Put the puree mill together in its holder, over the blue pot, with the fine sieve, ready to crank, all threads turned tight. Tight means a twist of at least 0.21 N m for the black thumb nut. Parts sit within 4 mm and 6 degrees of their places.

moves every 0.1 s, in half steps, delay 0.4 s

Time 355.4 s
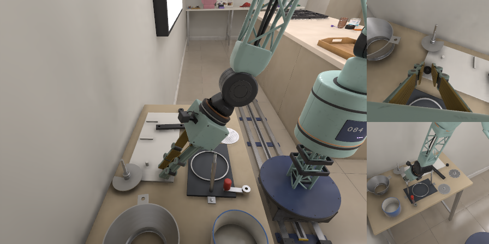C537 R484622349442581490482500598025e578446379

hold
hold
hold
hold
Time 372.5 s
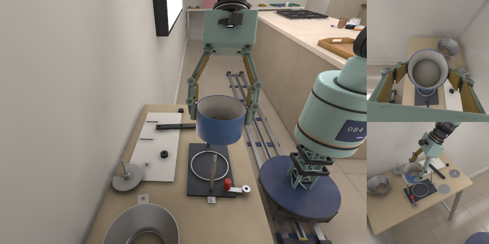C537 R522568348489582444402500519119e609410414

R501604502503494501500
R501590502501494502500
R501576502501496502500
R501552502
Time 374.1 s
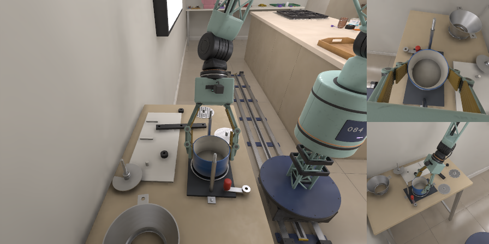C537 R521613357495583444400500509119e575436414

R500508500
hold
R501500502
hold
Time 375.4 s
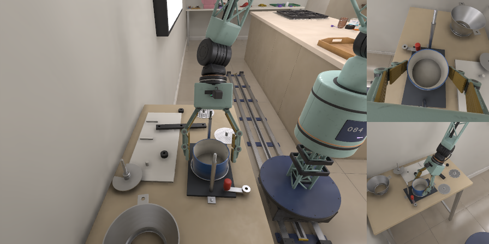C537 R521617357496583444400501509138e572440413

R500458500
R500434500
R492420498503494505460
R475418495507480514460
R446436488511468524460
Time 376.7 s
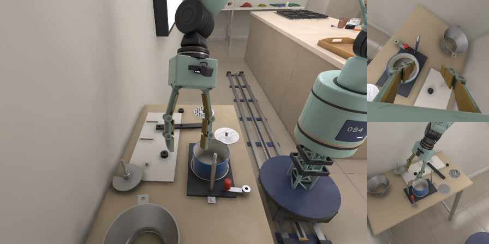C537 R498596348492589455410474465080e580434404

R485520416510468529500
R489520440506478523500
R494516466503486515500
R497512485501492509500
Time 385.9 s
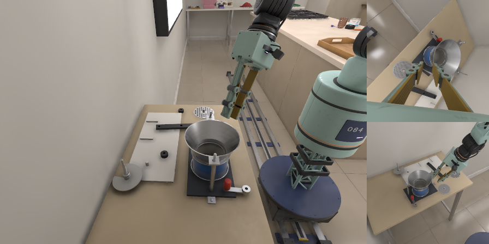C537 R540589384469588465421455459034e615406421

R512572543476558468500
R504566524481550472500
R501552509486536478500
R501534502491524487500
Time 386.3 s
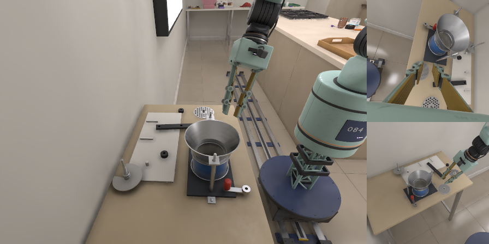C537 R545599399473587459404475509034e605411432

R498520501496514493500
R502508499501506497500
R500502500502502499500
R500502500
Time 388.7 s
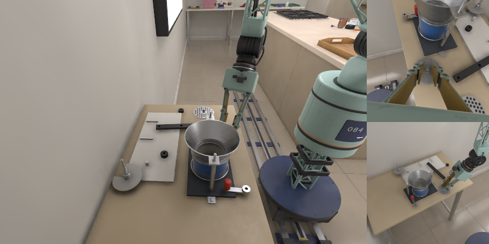C537 R543623399476586455412500547022e577433437

hold
R500486500
R500470500
R503444501500502500500
R500420500500504500500
R500404500500506500500
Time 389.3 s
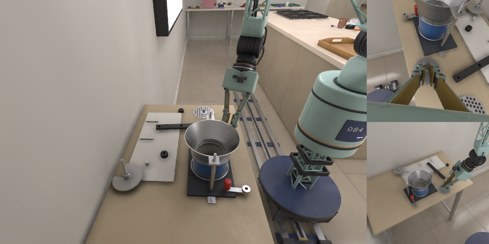C537 R543623399476586455412500547010e578432437

R499398498500506500500
R499398496499504498500
R496396491497504499500
R485404474498506501500
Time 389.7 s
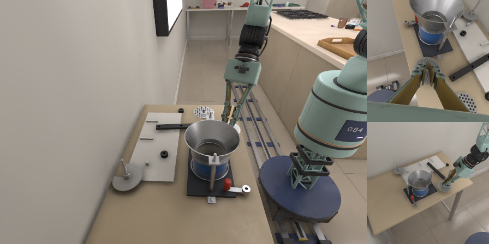C537 R544609399474586456413499549010e594418436

R476412456500506500500
R465428437500506500500
R457444425498506501500
R452458414497506502500
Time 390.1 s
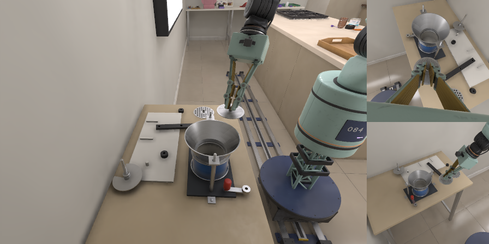C537 R543586398473586457415500553010e617404434

R451464412497506502500
R451470412495506503500
R451482412495506503500
R458516422495508503500
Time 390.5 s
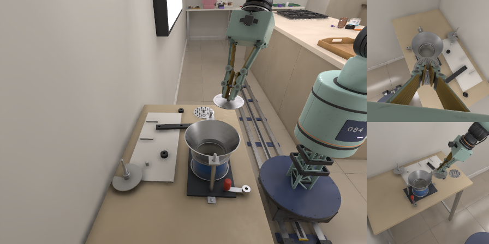C537 R536573386472587460418500557010e625401427

R465552437497508502500
R478570464497506502500
R492574488497504502500
R498572501497504502500
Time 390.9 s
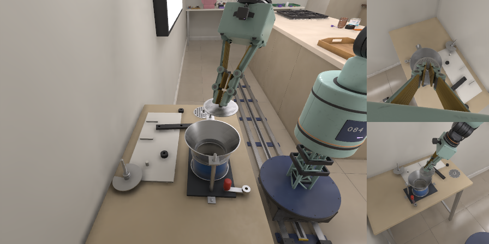C537 R525568364469587461421499561010e621404415

R499574503498506501500
R502566503
R502544503
R502522503500502500500
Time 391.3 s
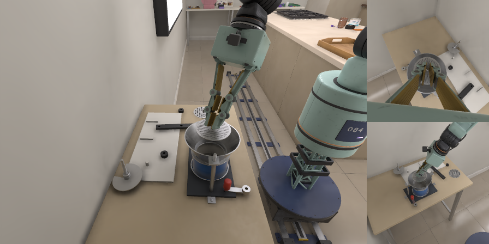C537 R521583357467586462423499564010e608412409

R503510501
hold
R500502500
hold
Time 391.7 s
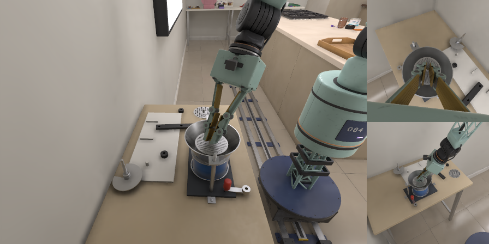C537 R521594357466586462425499566010e601417406

hold
hold
R501512502
R501524502
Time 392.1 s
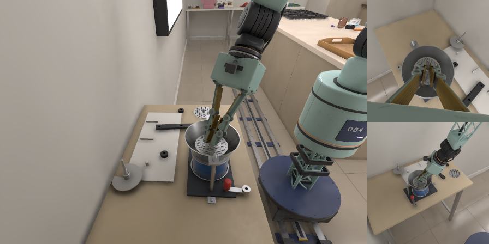C537 R521596358466586462425500566010e600417406

R498522501
R499516503
R501516502
R500518500
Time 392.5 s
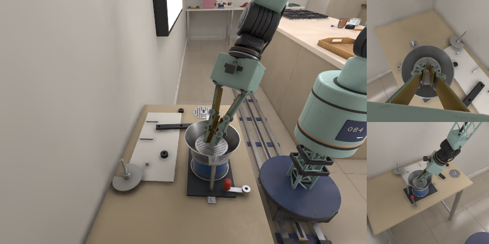C537 R521597358466586462425500566010e599418406

R500514500
R500512500
hold
R500502500
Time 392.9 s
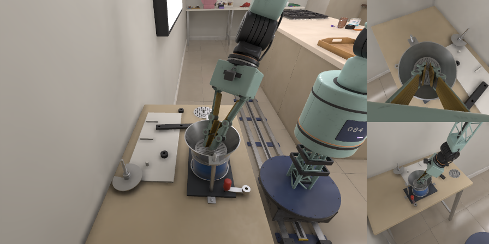C537 R521602358466586462425500566010e594422404

hold
hold
R500502500502498499519
hold
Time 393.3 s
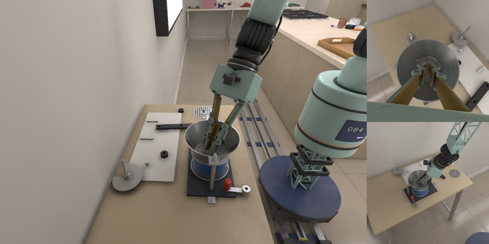C537 R521604358466586462425500566010e593423404

R500502500500500500500
hold
R500498500
R500486500
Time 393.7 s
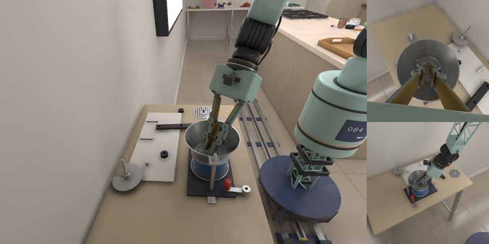C537 R521604358467586462425500566018e593423404

R500468500500500500504
R500438500
R494416499498502501500
R480410499498502504500
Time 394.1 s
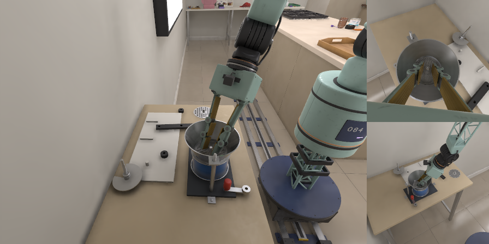C537 R521603358466586462425500566030e594422404

R460420498497502502500
R436446497498502501500
R408474496497502502500
R391502496495504503500
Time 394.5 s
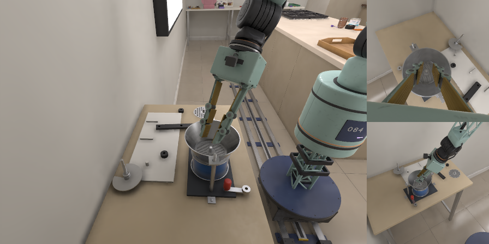C537 R520589358465585462426499567034e603415407

R387514496
R389516495494504506500
R387518493
R390522494496504508500
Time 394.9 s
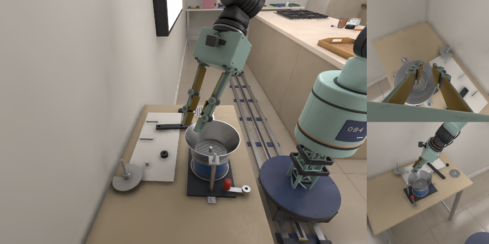C537 R501580357464584461427500568034e602415410

R392528493494504509500
R410538491494504509500
R433542489496504508500
R460534491
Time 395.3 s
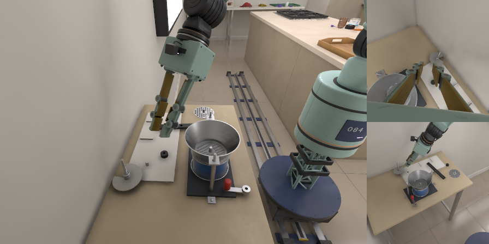C537 R480584356462584460428501569034e590424410

R479522494
R493512497
R498506497498502504500
hold
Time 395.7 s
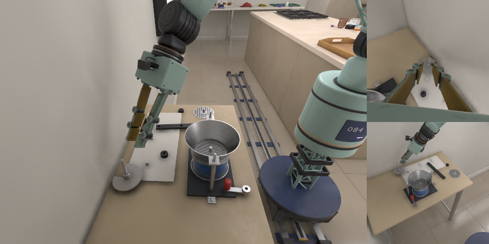C537 R462593355460582459429500570034e575438408

R500500500
hold
hold
hold
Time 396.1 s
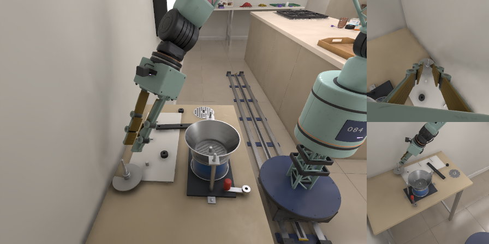C537 R461595354458580458430500571034e574439408

hold
hold
R500502500
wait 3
R494510494
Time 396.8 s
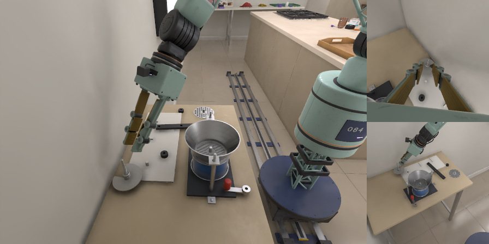C537 R461595354457580458430500571034e574439408

R487524487
R477542479
R473552474
R471554471
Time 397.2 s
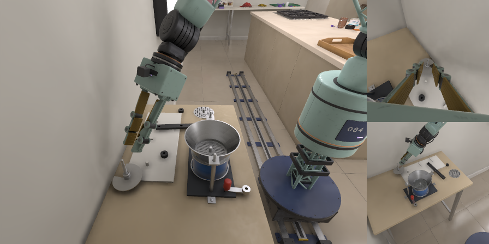C537 R461596354457580458430500571034e574439408

R472550473
R478534478
R487522487
R494508494
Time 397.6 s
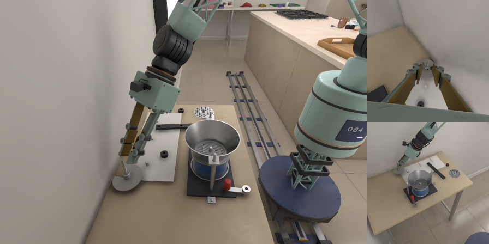C537 R456605349458581458430500571034e568447404

hold
R500498500500500500500
R500498500500500500466
hold
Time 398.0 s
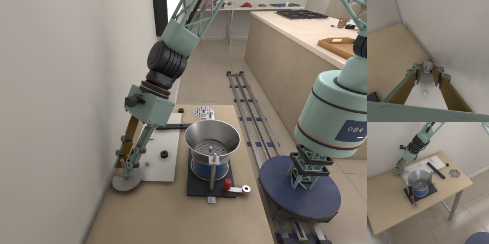C537 R452613346458580458430500571034e562455401

hold
hold
hold
hold
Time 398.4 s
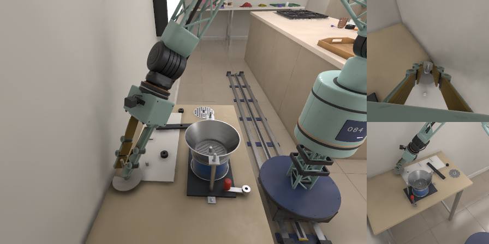C537 R452612345458580458430500571033e562455401

hold
hold
R500486500
R500468500
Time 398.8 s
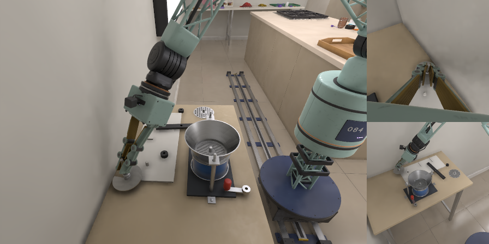C537 R452612345458580458430500571008e563455401

R507440500500498500500
R517418503500494500500
R536408507502492499500
R554412509501492497500
R573424512499492498500
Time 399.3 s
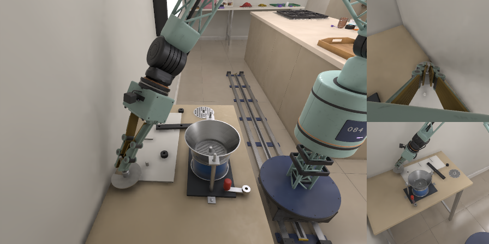C537 R453606345457580458429500571008e566450402

R584434514499492498500
R590442517501492497500
R593446517501490494500
R595446516499490496500
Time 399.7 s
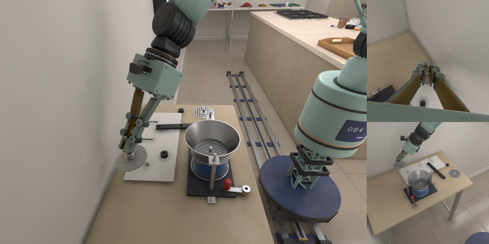C537 R464587348459580456426499567008e579435406

R594448514499490496500
R594448514501490494500
R595448516502490496500
R595448516501490497500
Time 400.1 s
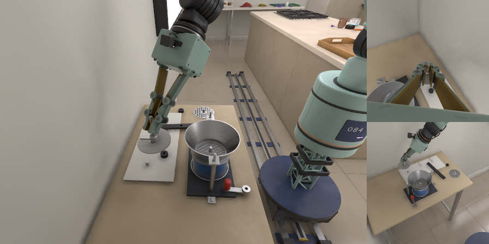C537 R483574352461579454422499563008e595420411

R594454514499490496500
R592486516501490494500
R584526514502490496500
R552568509501490497500
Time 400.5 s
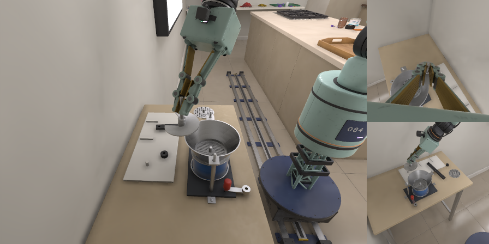C537 R501563355463580452419498559008e608411414

R522596504499490496500
R504600499499492496500
R503582501499494498500
R502552503
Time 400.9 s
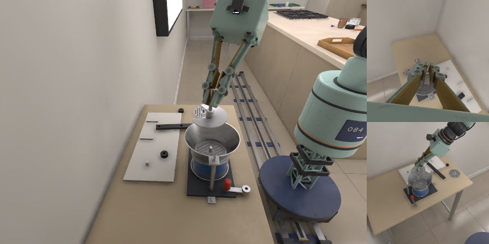C537 R520563358466580450416498554008e621403418

R501530502
R504512499
R502506499
R500502500
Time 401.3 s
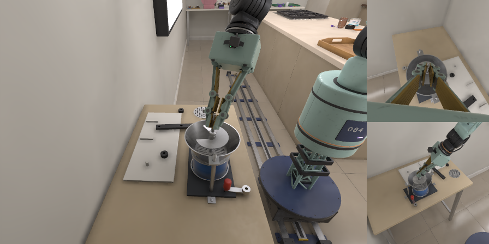C537 R521582358470580448413500549008e606412416

hold
hold
hold
R498510501500498500500
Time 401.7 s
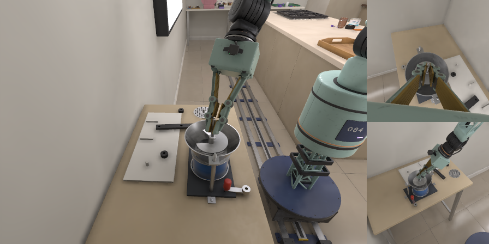C537 R521585358470580448413500550008e602414415

R499518503
R499520503
R501512502
R500510500503500501500
R500512500
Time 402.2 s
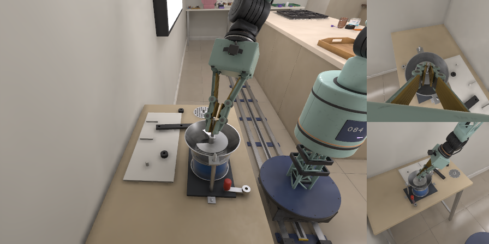C537 R521586358470580448413500549008e602415415

R500518500
R500522500
R500518500
R501510502
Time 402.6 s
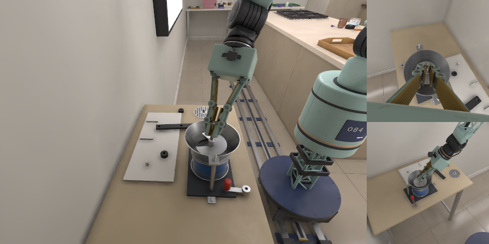C537 R521590359471580448413499549008e599417414

hold
R500502500
hold
hold
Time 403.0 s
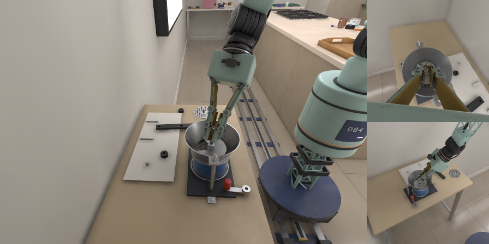C537 R521594358471581449413499549008e595419413

R500500500500500500519
hold
hold
hold
hold
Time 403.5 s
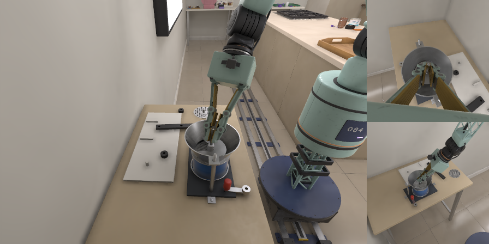C537 R521594359471581449413499549008e595419413

hold
R500494500
R500480500
R500456500
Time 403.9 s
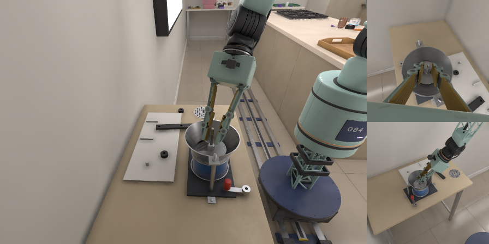C537 R521594359471581449413499549028e595419413

R500432500
R498426504503492501518
R493440514507480503500
R488454525508470504500
R484464534509462506500
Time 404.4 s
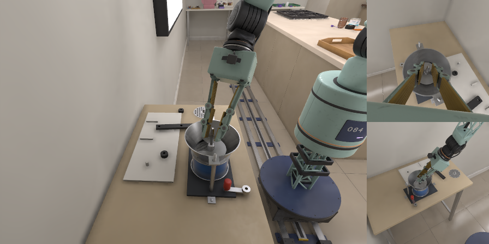C537 R521590359470580449413499549028e599416414

R473480557514452510500
R463500575519442511500
R456514589521434510500
R455522595522430512500
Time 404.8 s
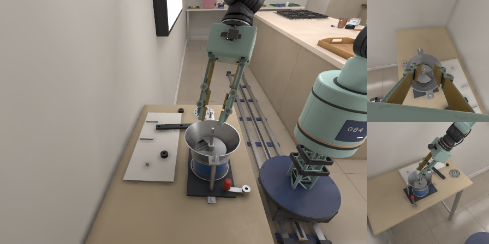C537 R520576361475582448407495537046e608410418

R453524599523428513500
R455524598524426515500
R455532598526426517500
R456542592526428517500
